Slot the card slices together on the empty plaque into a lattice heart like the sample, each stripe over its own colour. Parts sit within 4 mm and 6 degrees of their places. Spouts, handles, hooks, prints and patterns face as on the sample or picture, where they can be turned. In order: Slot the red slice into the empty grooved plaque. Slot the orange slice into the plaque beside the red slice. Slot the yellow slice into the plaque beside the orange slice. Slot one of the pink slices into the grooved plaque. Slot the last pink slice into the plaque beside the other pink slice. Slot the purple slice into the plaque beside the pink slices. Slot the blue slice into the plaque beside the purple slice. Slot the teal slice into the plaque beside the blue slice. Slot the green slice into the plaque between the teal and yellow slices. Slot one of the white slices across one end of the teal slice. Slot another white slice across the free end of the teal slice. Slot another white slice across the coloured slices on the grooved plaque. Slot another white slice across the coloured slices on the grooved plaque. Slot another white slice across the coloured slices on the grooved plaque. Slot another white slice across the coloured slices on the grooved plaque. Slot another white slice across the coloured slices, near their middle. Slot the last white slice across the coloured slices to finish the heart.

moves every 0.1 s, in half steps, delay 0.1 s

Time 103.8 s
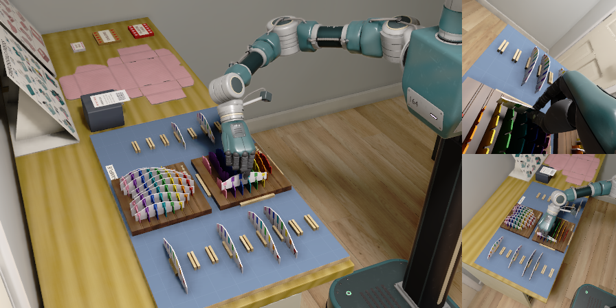C535 R510711526501599489530489405000t515540624i516553625m506545563r490543556l478542551e540659623

hold
hold
hold
hold
hold
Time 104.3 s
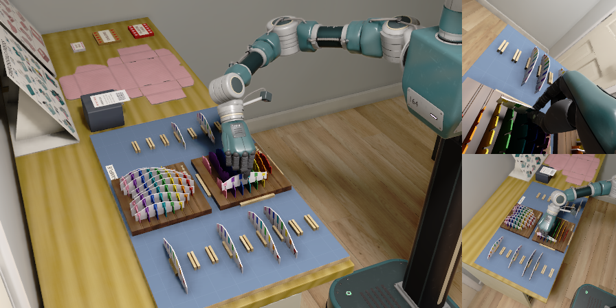C535 R510711526501599489530489405000t515540624i516553625m506545563r490543556l478542551e540659623

R503502500
R503506500
R502510499
R502510499
R502512499
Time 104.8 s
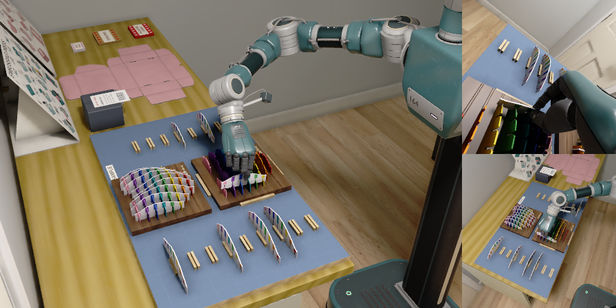C535 R510712526501599489530489405000t515541624i516553625m506545563r490543556l478542551e540660623

R502498499
hold
hold
hold
hold
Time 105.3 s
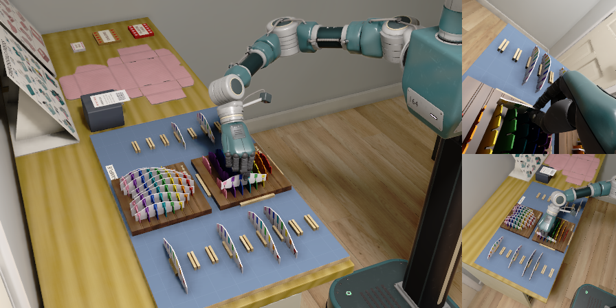C535 R510712526501599489530489405000t516541624i516553625m506545563r490543556l478542551e540660623

hold
hold
hold
R506502501
R508504504t501513495i502487495m500499501
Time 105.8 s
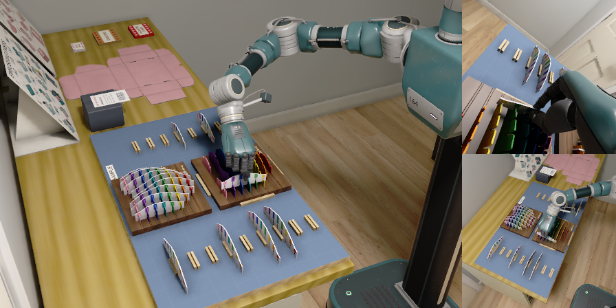C535 R510712526501599489530489405000t516541624i516553625m506545563r490543556l478542551e540660623

R509506505t501519492i503481492
R507506502i504481492
Rt502518493i503480492m500500499
R504506499i503480491
R500504497
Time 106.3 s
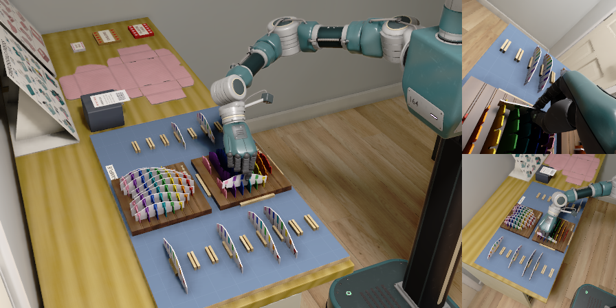C535 R511713526500599489530489405000t515542623i517552626m506545563r490543556l478542551e541660624

R497504497
R497504497
hold
R502502499501500502500
hold
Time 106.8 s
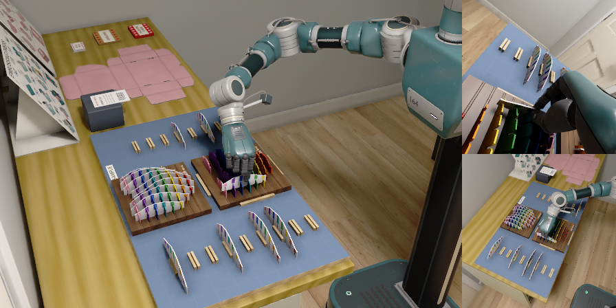C535 R510714526501599489530489405000t515541624i517552625m506545563r490543556l478542551e540660623

hold
hold
hold
hold
R502502499
R500504497
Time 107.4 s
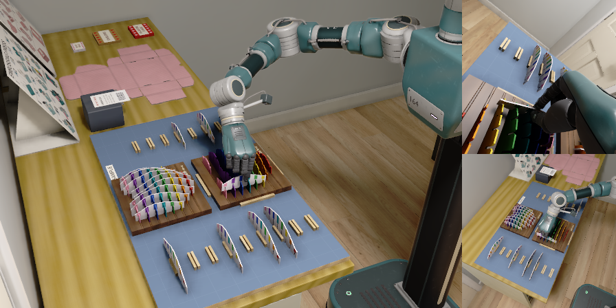C535 R510714526500599489530490405000t515541624i517552625m506545563r490543556l478542551e540660623

R502508499
R502512499
R503514500
R503514497
R504512499
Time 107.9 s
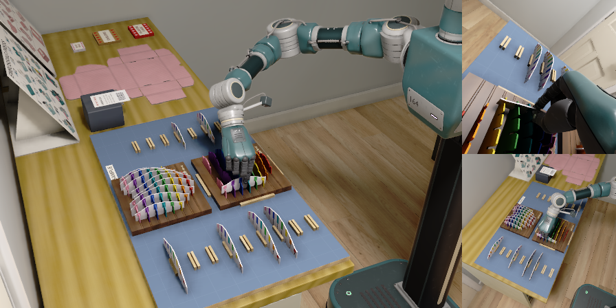C535 R510715526500599489530490405000t515541624i517552625m506545563r490543556l478542551e540661623

Rt504519492
R502498499
hold
hold
hold
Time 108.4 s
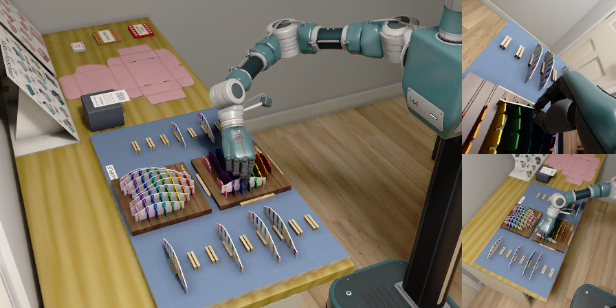C535 R510716526500599489530490405000t515541624i517552625m506545563r490543556l478542551e540661623

hold
hold
R506502501
R508504504
R508506504
R508508504
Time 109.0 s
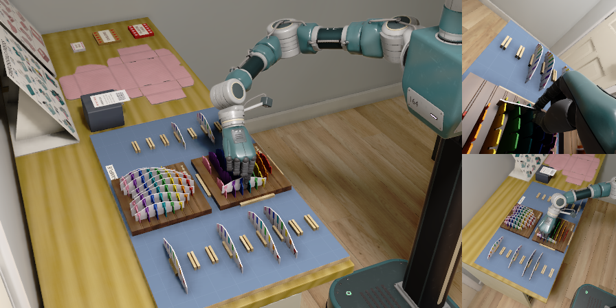C535 R510716526500599489530490405000t515541624i517552625m506545563r490543556l478542551e541661623

hold
R507510502
R502510499
R499508498
R499508498
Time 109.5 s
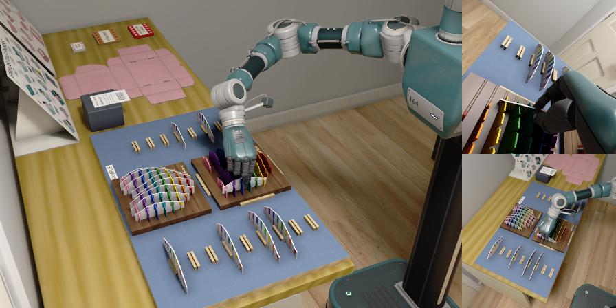C535 R510716526500599489530489405000t515541624i516552625m506545563r490543556l478542551e541662623

hold
hold
hold
R504508502t504524489i505475487
R508508504t504525488i506473486
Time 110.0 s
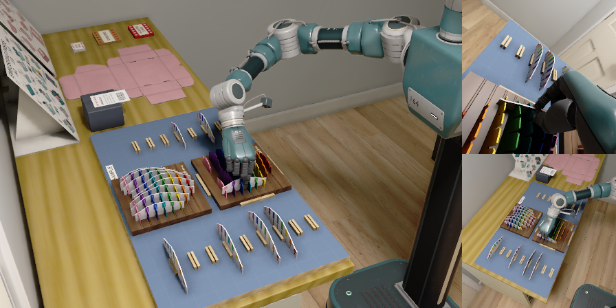C535 R510716526500599489530489405000t515541624i517552625m506545563r490543556l478542551e540662623

R511510504t504526488
R511512504
R508514504
R507516502
R503516500
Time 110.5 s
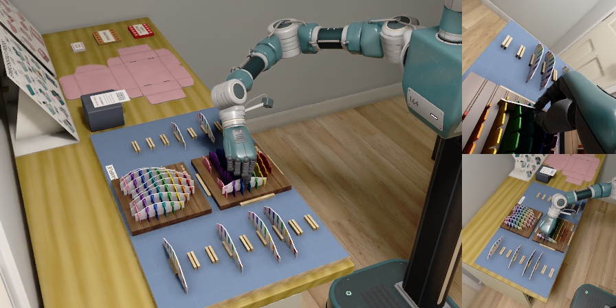C535 R510716526499599489530489405000t514542623i516552626m506545563r490543556l478542551e541662624

R499516498
R499516498
R499516498502500499500
hold
hold
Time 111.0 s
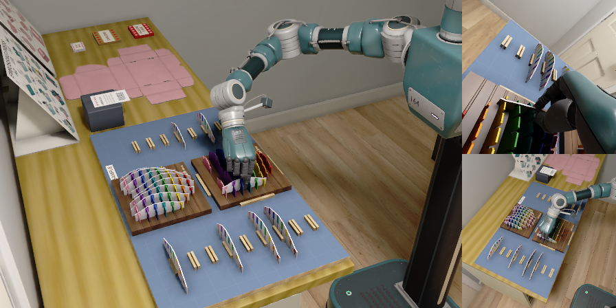C535 R510716526500599489530489405000t515542623i517552625m506545563r490543556l478542551e540662623

hold
hold
hold
R500512500
R497510500
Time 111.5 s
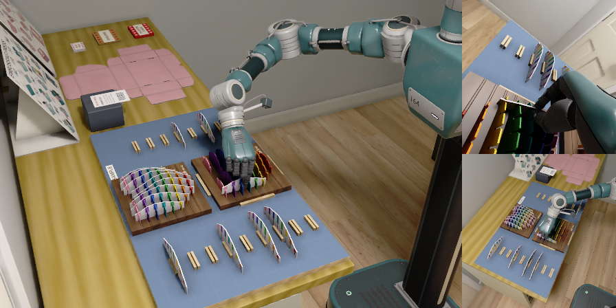C535 R510716526500599489530489405000t515542623i517552625m506545563r490543556l478542551e540662623

hold
R496514498
hold
R500516500
R503516500
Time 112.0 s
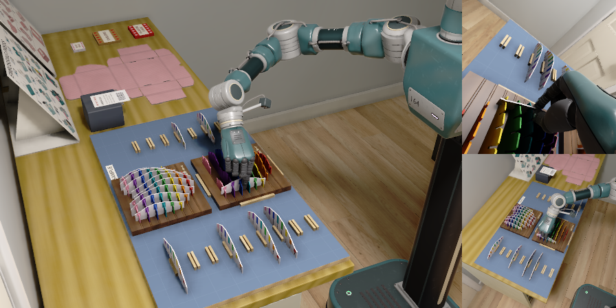C535 R509717526500599489530489405000t515542623i516552626m506545563r490543556l478542551e540662622

R507510502
R507510502
hold
hold
hold
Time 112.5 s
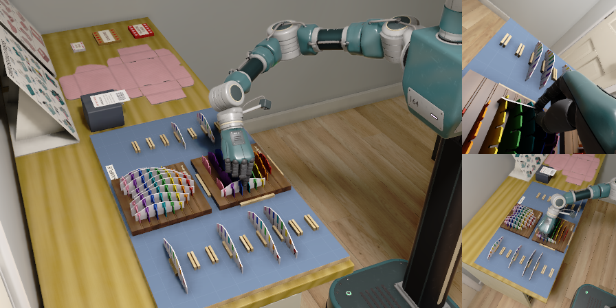C535 R509717526500599489530489405000t515542623i516552626m506545563r490543556l478542551e540663623

Rt506524488
hold
hold
hold
hold
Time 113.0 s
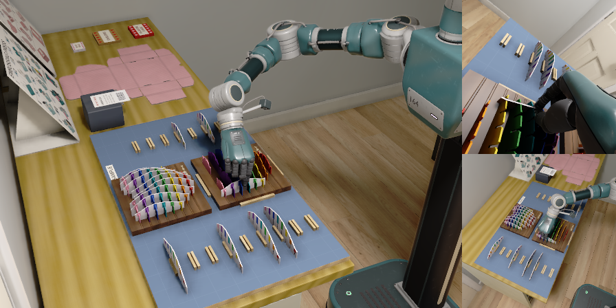C535 R509717526500599489530489405000t515542623i516552626m506545563r490543556l478542551e540663623

hold
hold
hold
hold
hold
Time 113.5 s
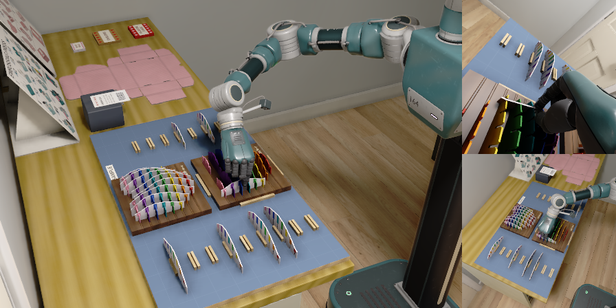C535 R509717526500599489530489405000t515542623i516552626m506545563r490543556l478542551e540663623

hold
hold
hold
hold
hold
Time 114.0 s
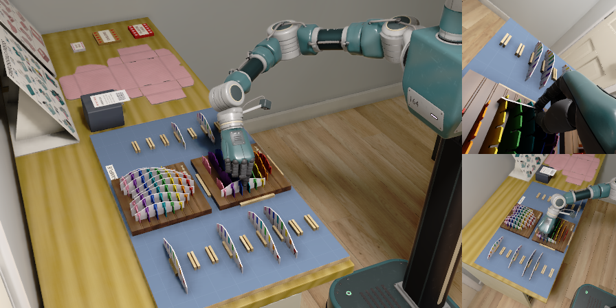C535 R509717526500599489530489405000t515542623i516552626m506545563r490543556l478542551e540663623

hold
hold
hold
hold
hold
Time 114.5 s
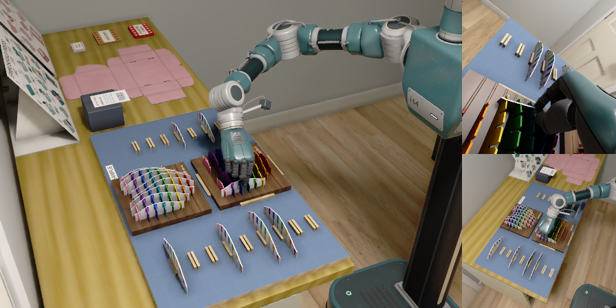C535 R509717526500599489530489405000t515542623i516552626m506545563r490543556l478542551e540663623

hold
Rt506524489i506472485
hold
hold
hold
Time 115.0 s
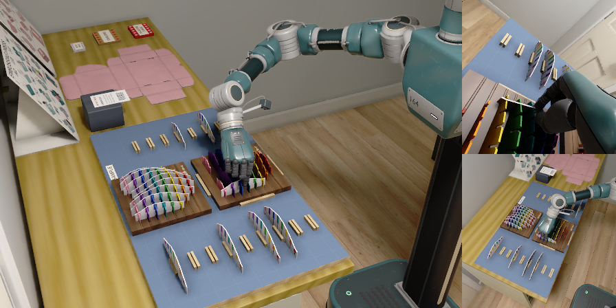C535 R509717526500599489530489405000t515542623i516552626m506545563r490543556l478542551e540663623

hold
hold
hold
hold
R506504501t505521491i505475487
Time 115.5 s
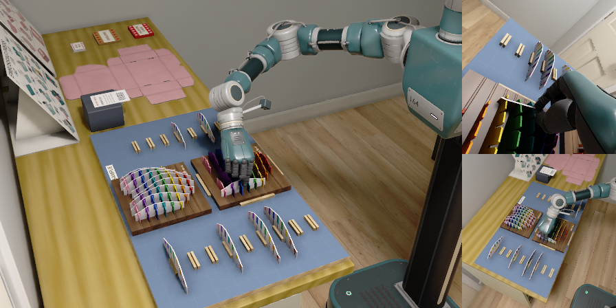C535 R509717526500599489530489405000t515542623i517552625m506545563r490543556l478542551e540663623

R502500499t504517494i504479490
R502500499t504514495i503482492
Rt504512496i503484494
Rt503511496i502486494
R504500499t501509497
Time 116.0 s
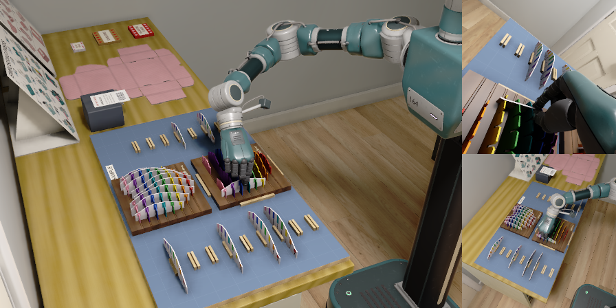C535 R509717526500599489530489405000t517541624i520552626m506545562r490543556l478542551e540663622

Rt500509497i497487494
Rt501508497i499488495
Rt501505498i500493497
Rt502501500i502498500
R502498499t501500500i502501500
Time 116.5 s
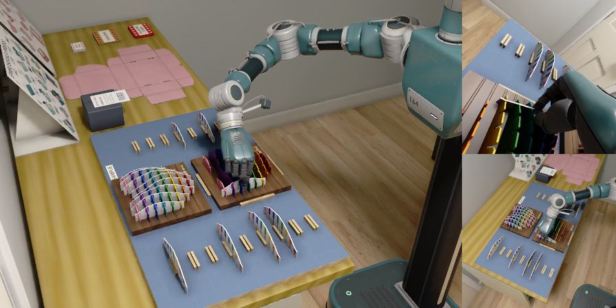C535 R509717526500599489530490405000t516540624i517552625m506545562r490543556l478542551e540662622

Rt501499500i502501500
Rt501498500i501501500
R503498500t501498500i501504500
R503498500t501496500i501509501
Ri501511500
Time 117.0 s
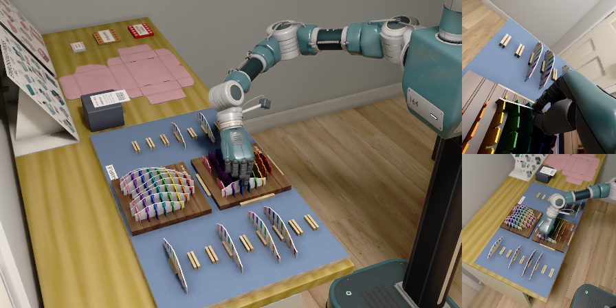C535 R509717525500599489530490405000t517537625i519552626m506545562r490543556l478542551e540662622

Rt500498500i501511499
R503498497i500501498
Ri500497499
hold
R502492499
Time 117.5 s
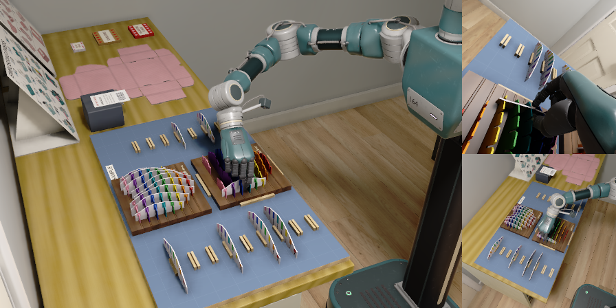C535 R509717526500599489530490405003t517534625i520560626m506545562r490543556l478542551e540662622

R502480499
R503462500t499498500i498503500m500499504r500498503l500499503
R503440500t499499500m500499506r500497504
R500432503500506500500i497503500m500501507r500499505l501498506e499472508
R493452513499520498500t499500500m500500506r500499503l500499503e508472522
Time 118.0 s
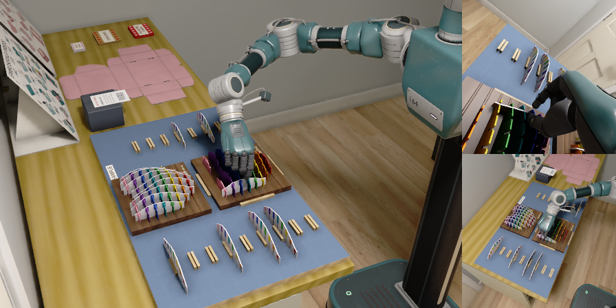C535 R509709526500599489530490405003t516533625i518560625m506544566r490541558l478541553e540660623

R483478529499532498500m500500502l500500503
R469494548500538500500i499500500m500500502r500500502l500500502
R460498558500540500500m500500502r500500502
R456500564499542498500
R455500565499542498500m500500502r500500502l500500501
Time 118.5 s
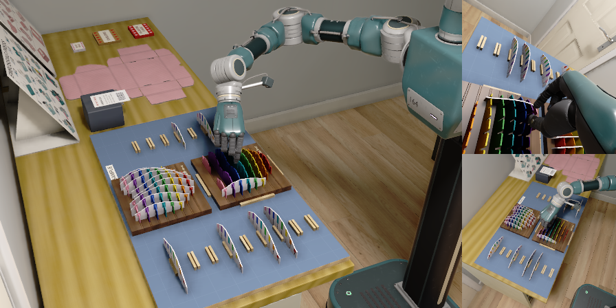C535 R502703535498599489503489401004t515533625i516561625m506544572r490540563l478540558e545655632

R455500565498540501500m500500502r500500502
R455500565498540501500r500500502
R455498565500540500500l501499501
R453498566500540500500e522482524
R455498565500540500500e519482521
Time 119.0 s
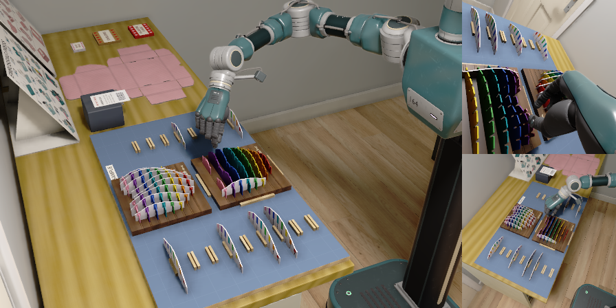C535 R490703552495599489467488406004t515533625i516561625m506544574r490540565l478540559e553653641

R455498565500542500500e521492519
R455500565500542500500e518496516
R455500565500540500500
R455500565498540501500
R455504565500540500500
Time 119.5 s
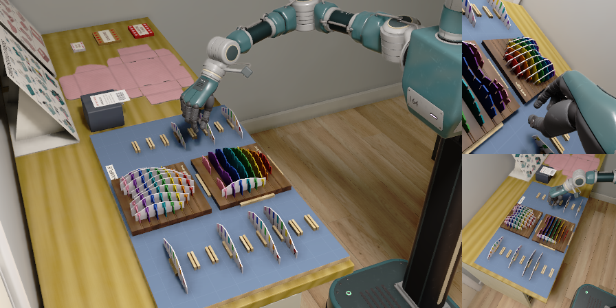C535 R477703569492599491436488425004t515533625i516561625m506544574r490540566l479539560e558650646

R455514565500540500500
R455526562500540500500
R458538559500542500500
R465540552500540500500
R475530536498536501500
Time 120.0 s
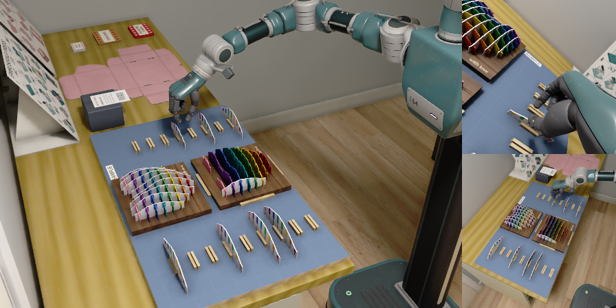C535 R464709586490599493413488453004t515533625i516561625m506544574r490540566l479539560e558651646

R486516521500528500500
R496504508
R501500502501504502500
hold
hold
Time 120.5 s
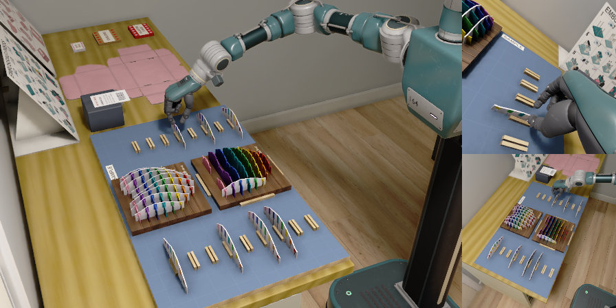C535 R460713592489599495405488471004t515533625i516561625m506544574r490540566l479539560e558652646

R503510497
R503522497
R503526497
R502522499t500503500i500498500
R502516499t500505500i500495500
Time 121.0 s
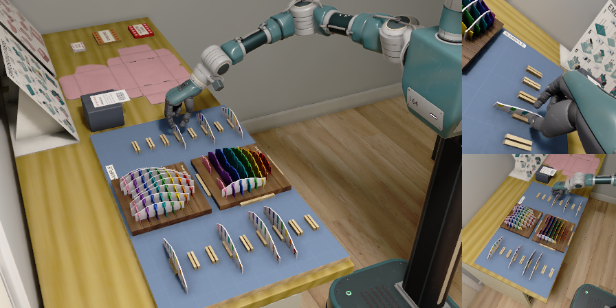C535 R460717592489599495405488471004t515533625i516561625m506544574r490540566l479539560e557653645

R503512497t500505500
R503506497t499505500i500495500
Rt500505500i501495500
Rt500505500i501495500
Rt500503499i500496499
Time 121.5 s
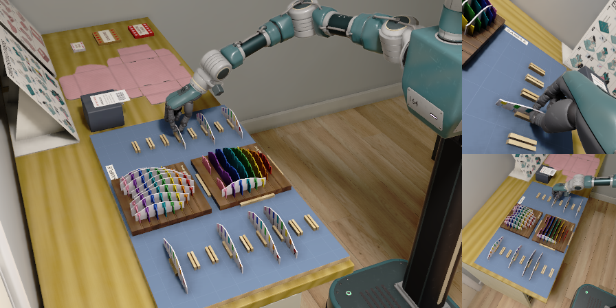C535 R460720592488599495405487471000t515540625i516555626m506544574r490540566l479539560e557654645

Rt501507497i501492497m500500498r500500498l500500498
Rt501509496i502491496m500500497r500500497
Rt501511497i502491497m500500497l501500497
Rt501510497m500500497r500500497
R504492499m500500497r500500497l501501497
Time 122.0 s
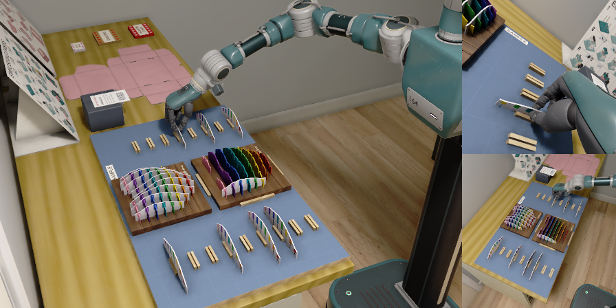C535 R460720592488599495405487471000t515541624i517553626m506544572r490540563l479539557e557654645

R504476499500498500500i501490496m500500497
R506454495500490500500m500500497r500500497l500500498
R514432489500476500500m500500497l500500498
R521426481501466502500m500500497r499501497l500500498
R528446475500460500500
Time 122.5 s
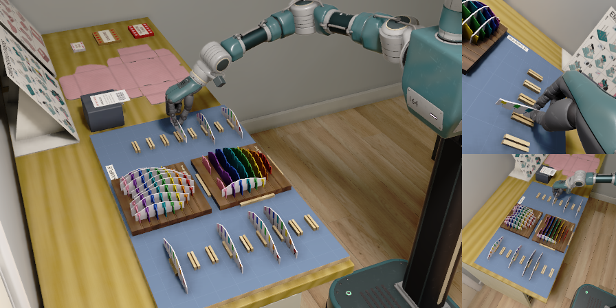C535 R461712591489599494408488463000t515541624i517554626m506544567r491540559l479539554e558652646

R532470469500460500500m500500497l500501498
R535490470500460500500e503492503
R536496468500460500500m500501498r500501499
R535498470500460500500
R535500467500460500500r500501499l500501499
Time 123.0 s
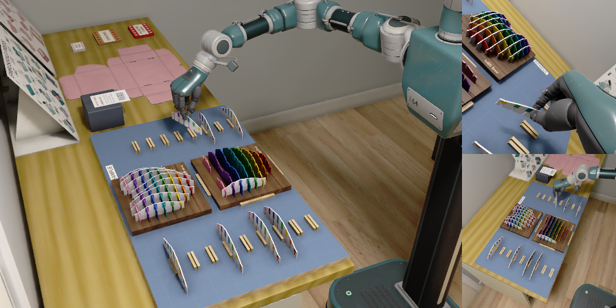C535 R468704584491599491426487434000t515541624i517554626m506544563r490541557l479541551e560649648

R535500467500460500500
R533498468500460500500
R535498470500460500500
R535500470500458500500
R535500467502458499500
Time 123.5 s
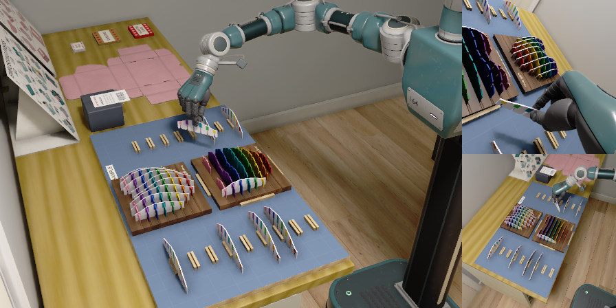C535 R477704576495599488454487412000t515541624i517553626m506545563r490542556l478542551e558651646

R535498467500460500500
R535498467500460500500
R535498470500460500500
R533498468502460499500
R533500468502462499500
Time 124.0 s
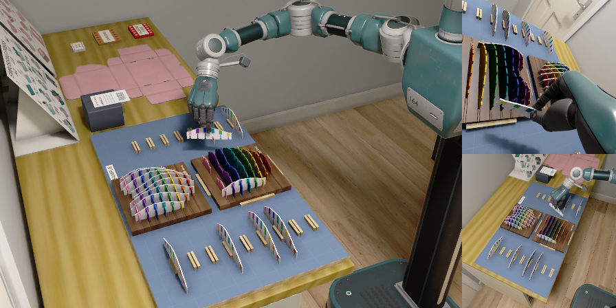C535 R486704568499599487489487401000t515541624i517553626m506545563r490542556l478542551e554653642

R532500469500462500500
R528498475499462498500e477502475
R521498481499464498500
R513498487500472500500
hold
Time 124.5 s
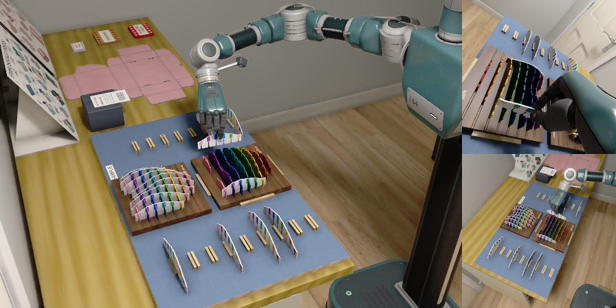C535 R493704561504599487523487404000t515541624i517553626m506545563r490542556l478542551e548655636

hold
hold
R503500500
R503502500
R503506500501498502500
